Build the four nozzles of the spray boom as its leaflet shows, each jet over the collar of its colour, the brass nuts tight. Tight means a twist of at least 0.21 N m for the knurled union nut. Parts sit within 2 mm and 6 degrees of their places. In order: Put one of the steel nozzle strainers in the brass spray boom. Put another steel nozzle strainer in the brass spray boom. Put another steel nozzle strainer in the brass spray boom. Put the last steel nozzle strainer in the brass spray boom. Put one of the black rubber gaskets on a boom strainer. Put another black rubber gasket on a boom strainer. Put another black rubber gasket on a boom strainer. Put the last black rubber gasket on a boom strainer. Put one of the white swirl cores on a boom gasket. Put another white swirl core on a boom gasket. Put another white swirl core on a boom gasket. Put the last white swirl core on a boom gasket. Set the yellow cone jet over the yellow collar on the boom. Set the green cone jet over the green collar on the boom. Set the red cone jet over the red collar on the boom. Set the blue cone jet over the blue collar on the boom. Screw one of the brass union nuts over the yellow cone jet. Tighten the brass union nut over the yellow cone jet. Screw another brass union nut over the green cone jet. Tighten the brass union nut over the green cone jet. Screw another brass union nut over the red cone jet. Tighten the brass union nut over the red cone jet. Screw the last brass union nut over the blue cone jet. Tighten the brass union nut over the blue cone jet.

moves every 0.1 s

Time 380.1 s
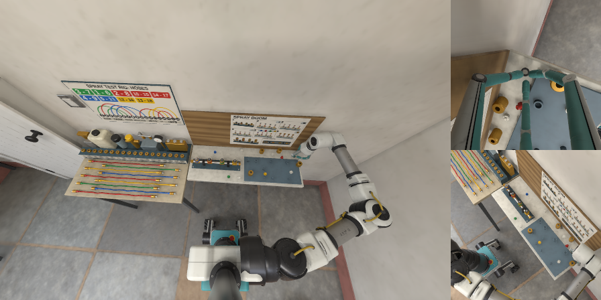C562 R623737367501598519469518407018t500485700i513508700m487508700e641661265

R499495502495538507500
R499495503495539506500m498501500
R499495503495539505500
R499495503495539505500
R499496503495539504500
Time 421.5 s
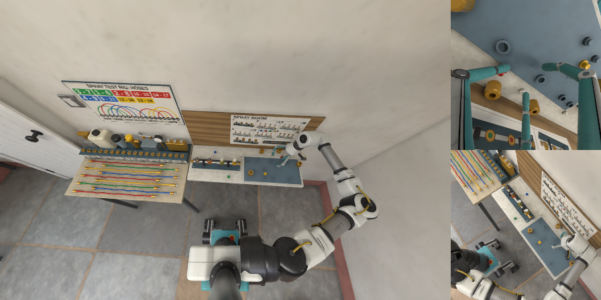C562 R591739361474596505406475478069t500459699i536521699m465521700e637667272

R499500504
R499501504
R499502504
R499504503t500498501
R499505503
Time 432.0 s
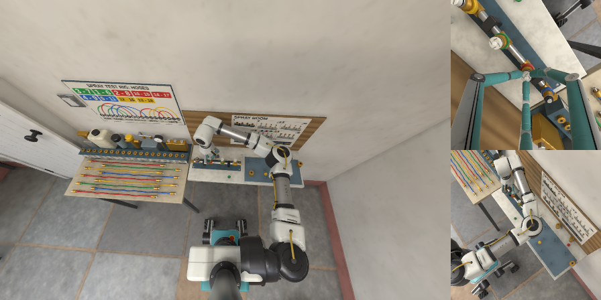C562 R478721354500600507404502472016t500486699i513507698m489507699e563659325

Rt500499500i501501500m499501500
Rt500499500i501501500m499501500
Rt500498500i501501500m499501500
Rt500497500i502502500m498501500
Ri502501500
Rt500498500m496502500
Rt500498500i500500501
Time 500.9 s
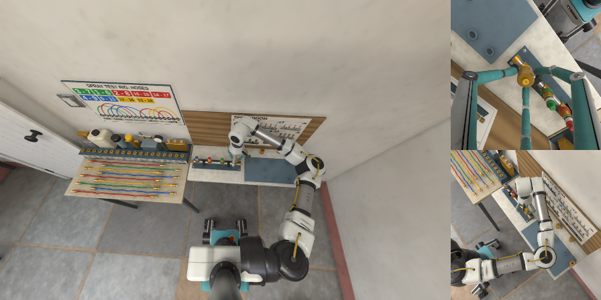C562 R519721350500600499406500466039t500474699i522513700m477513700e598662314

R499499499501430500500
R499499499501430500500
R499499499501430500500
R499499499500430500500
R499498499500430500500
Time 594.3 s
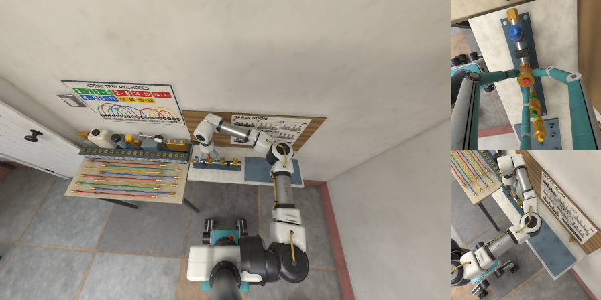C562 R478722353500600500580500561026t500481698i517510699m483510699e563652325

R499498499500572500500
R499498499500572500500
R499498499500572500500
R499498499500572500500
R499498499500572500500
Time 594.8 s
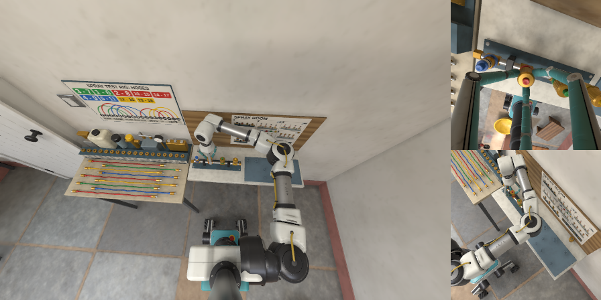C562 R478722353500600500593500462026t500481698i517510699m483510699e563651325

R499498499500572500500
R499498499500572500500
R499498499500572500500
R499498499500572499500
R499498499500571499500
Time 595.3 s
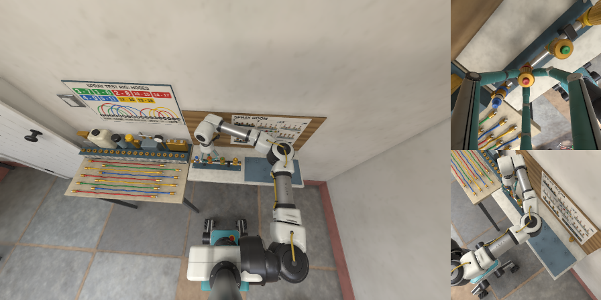C562 R478722353500600500515500401026t500481698i517510699m483510699e563651325

R499498499500571500500
R499497499500572500500
R499497499500572500500
R499497499500572500500
R499498499500572500500
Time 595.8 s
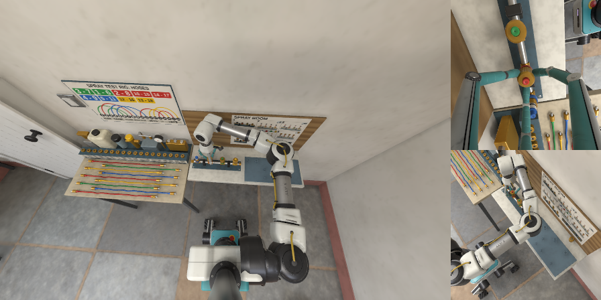C562 R478722353500600500423500437026t500481698i517510699m484510699e563651325

R499497499500572500500
R499497499500568500500t500514496i478490491m520488492
R499497499500549500500
R499497499500527500500
hold
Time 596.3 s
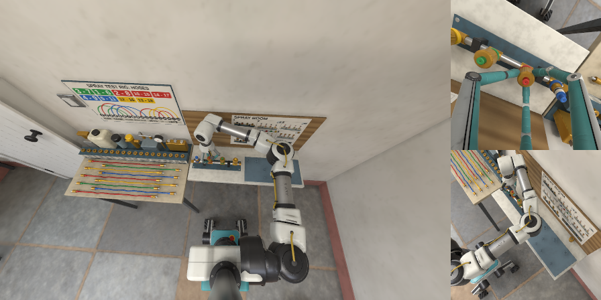C562 R478722353500600500401500514026t500480698i517510699m484510699e563651325

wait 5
R499496499
hold
hold
Rt500507498i489495496m510494496
Rt500501500i499500500m500500501
Rt500499500i501500500m499500500
Rt500499500i501501500m499501500
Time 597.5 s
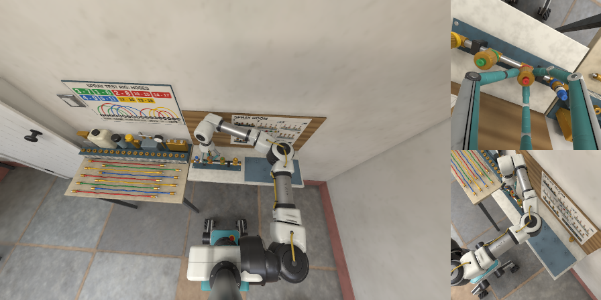C562 R478721353500600500401500516030t500479699i518511699m482511700e563651325

Rt500498499i501501499m499501499
Rt500498500i502501500m498501500
Rt500498500m498501500
Ri502501500m497501500
R499500499500496500500t500499500i502501500
R499500499500490500500t500499500m498501500
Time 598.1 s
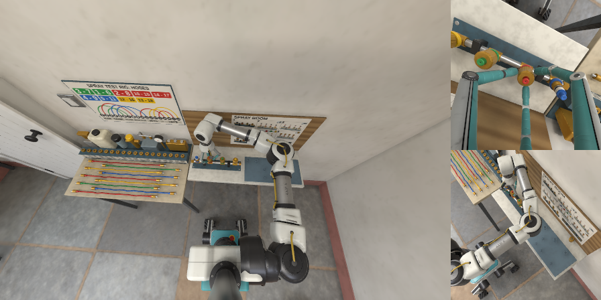C562 R478721353500600500401500515037t500476699i521512699m479512699e563651325

R499500499500476500500
R500500499501459500500
R500500499501444500500
R499499499501437500500t500499500
R499499499500434499500
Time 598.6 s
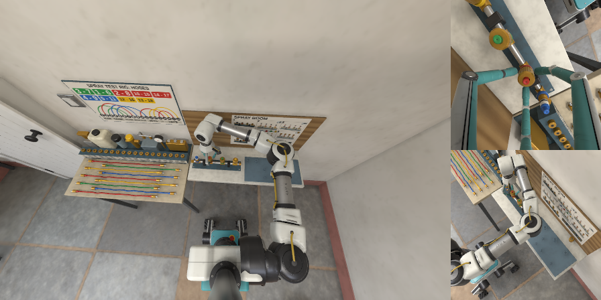C562 R478722353500600500413500450038t500474699i522513699m478513699e563651325

R499499499500433499500
R499499499500433500500
R499499499500433500500
R499499499500433500500
R499499499501433500500
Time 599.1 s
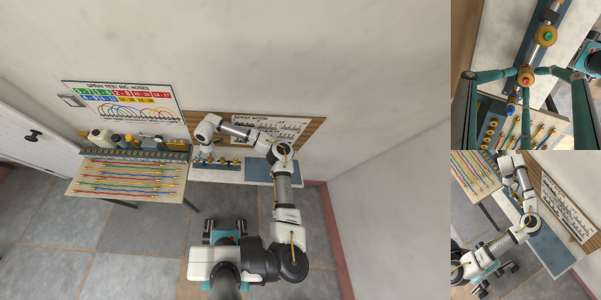C562 R478722353500600500492500400039t500474699i522513699m478513699e563652325

R499499499501433500500
R499499499500433500500
R499499498500433500500
R499499498500433500500
R499499499500433500500
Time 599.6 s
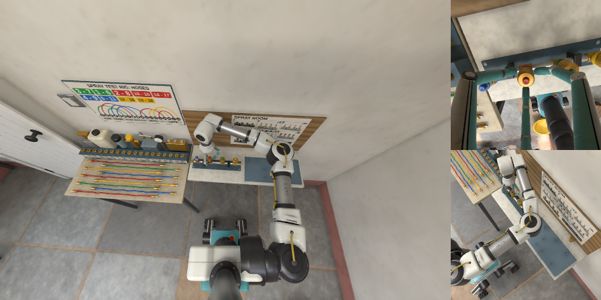C562 R478722353500600500571500430039t500474699i522513699m478513699e563652325

R499499499500433500500
R499499499500433500500
R499499499500433500500
R499498499500433500500
R499499499500433500500
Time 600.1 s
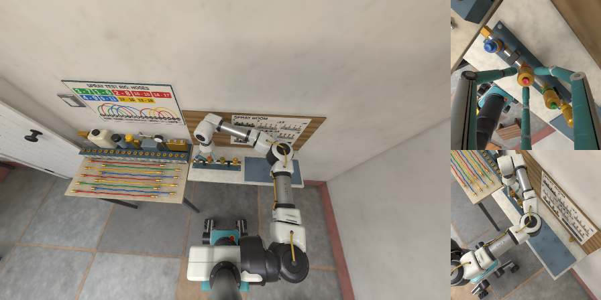C562 R478722353500600500596500528039t500474699i522513699m478513699e563652325

R499499499500433500500
R499499499500433500500
R499499499500433500500
R499499499500433500500
R499499499500433500500
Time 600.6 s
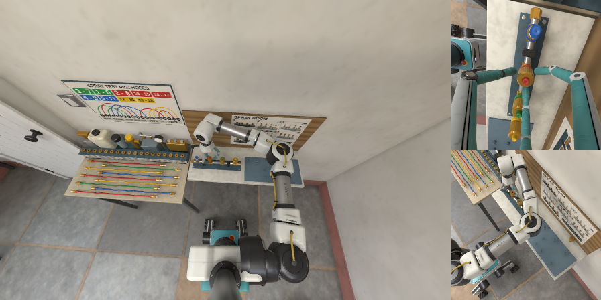C562 R478722353500600500531500595039t500474699i522513699m478513699e563652325

R499499499500433500500
R499499499500445500500
R499499499500465500500
hold
hold
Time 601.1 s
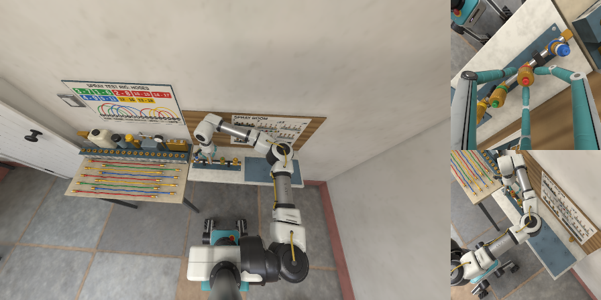C562 R478722353500600500473500596039t500474699i522513699m478513699e563652325

Rt500503500i497498500m504498500
hold
Rt500503500i497498500m504498500
Rt500503500i497498500m504498500
Rt500503500i497498500m504498500
Rt500503501i500501500m499500500
Rt500506498i491495497m509494496
Rt500514495i481489493m520488492
Rt500520492i473484488m528484488
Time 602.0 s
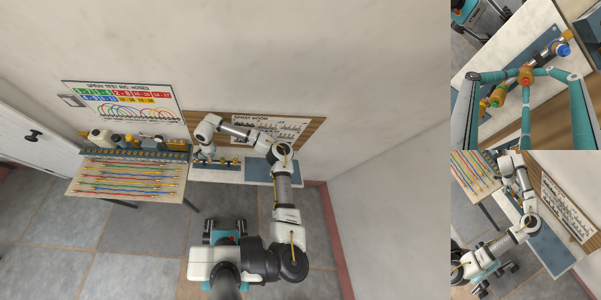C562 R478722353500600500473500596027t500480699i517510699m483510699e562652325

hold
Ri474485489
Rt500515495i478488491m523487491
Rt500512496i482490493m519489493
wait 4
R499500499
hold
hold
R499500499500521500500
R499500499500542500500
R499500499500558500500
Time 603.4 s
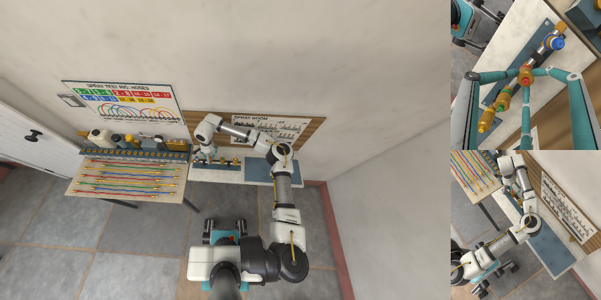C562 R478722353500600500500500600026t500480698i517509699m484510699e562652325

R499499499500564500500
R499499499500565500500t500514496i480490493m520488493e501498500
R499499499500566500500t500513496i481491493m518489493
R499499499500566500500
R499499499500566500500
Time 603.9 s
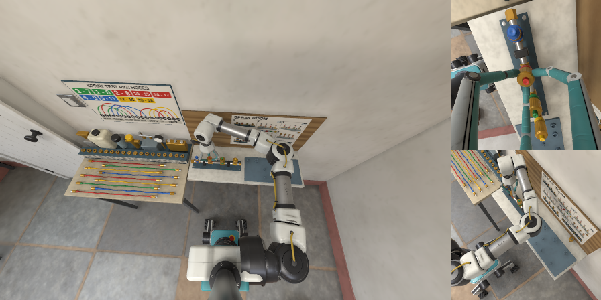C562 R478722353500600500581500559026t500480698i517510699m483510699e563652325

R499499499500566500500
R499499499500565500500
R499499499500565500500
R499499499500566500500
R499499499500566500500
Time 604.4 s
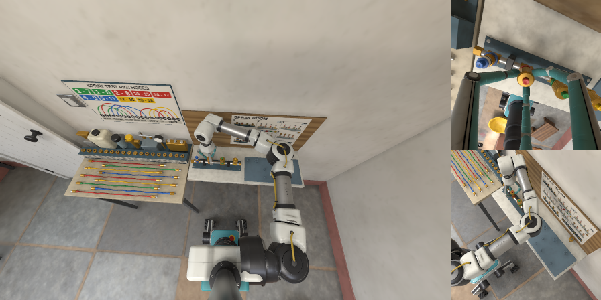C562 R478722353500600500598500479026t500480698i517510699m484510699e563652325

R499499499500566500500
R499499499500566500500
R499499499500566500500
R499499499500566499500
R499499499500566499500
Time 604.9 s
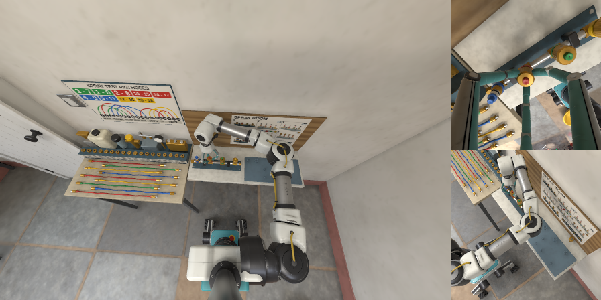C562 R478722353500600500530500405026t500480698i517509699m484510699e563652325

R499499499500566499500
R499499499500563500500i480492493m517487493
R499499499500552500500i478492492m518485492
R500499499500540500500t500516495i474492491m520483491
R500499499500531500500t500518494i471491489m521481490
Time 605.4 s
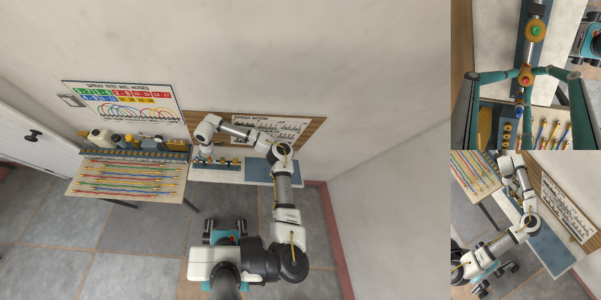C562 R478722353500600500456500410026t500480698i519507699m486512698e563652325

R500499499500526500500t500519494i469491489m522479490
R500499499500525500500i468493488m521478489
R499499499500524500500i469495489m521475489
R499499499500525500500i469497489m520473489
R498499499500525500500i468499489m518471489
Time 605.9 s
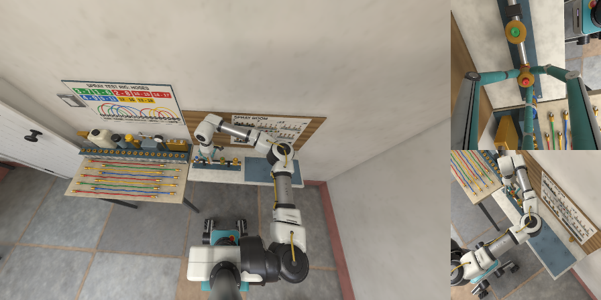C562 R478722353500600500427500431026t500481698i518503698m487515699e563652325

R498499499500525500500i467501489m517469488
R498499500500525499500
R499499500500525499500i467503489m516467488
R499499500500524500500e500496500
R500499500501517500500m514466488
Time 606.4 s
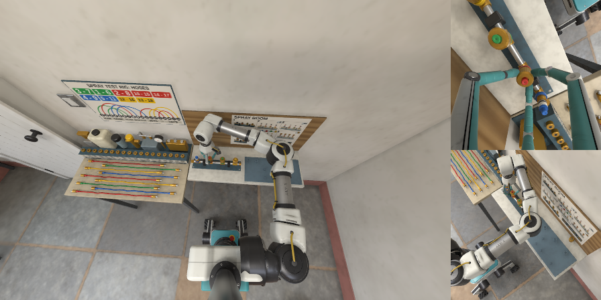C562 R478722353500600499409500459025t500479698i516508698m488515698e563651325

R500499500501510500500
Rt501520494i470499490
hold
hold
R500499500
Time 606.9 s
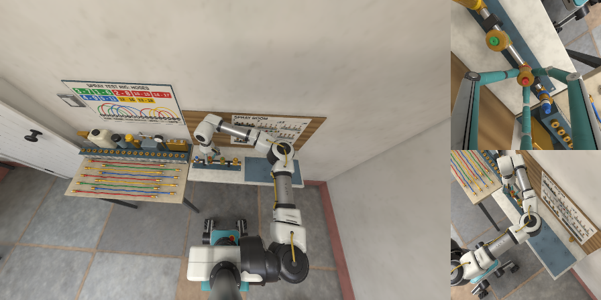C562 R478722353500600500407500463026t500480698i517508699m484510699e563650325

Rt500510497i485497495m511488495
Rt500499500i499500500m503504500
Ri500501500m502504500
Rt500498500i500501500m501503500
Rt500497500i500501500m500501500
Rt500497500i501501499m499501499
Rt500494501i506505500m491502500
